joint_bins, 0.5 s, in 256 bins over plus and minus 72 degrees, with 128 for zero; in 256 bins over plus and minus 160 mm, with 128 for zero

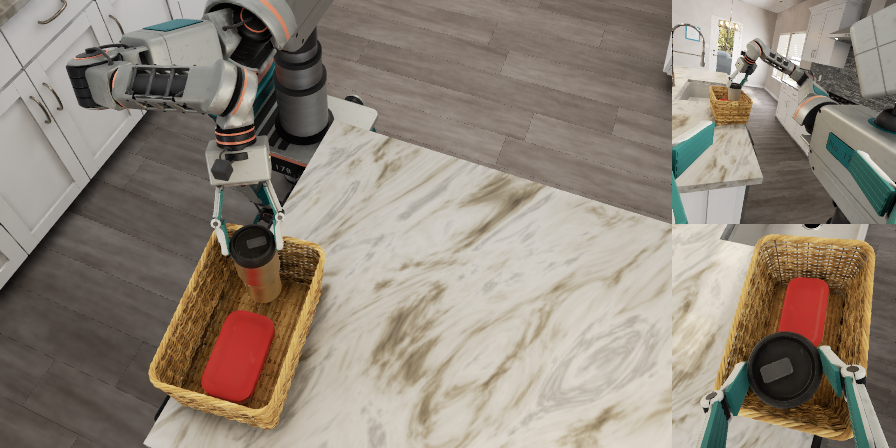R joints 60 117 -34 106 -130 111 20, 341 -767 1157, 25 -45 -86, -87 -49 0, 79. L joints 62 20 -7 110 -87 106 -53, 392 98 1287, -38 -92 -7, -92 38 0, 144. Torso joints 245. Camera 720 -1203 2049, -24 49 -84, 91 40 -3

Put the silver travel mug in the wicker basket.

135 129 112 134 128 117 137 123 128 128 128 128 128 128 128 255 128
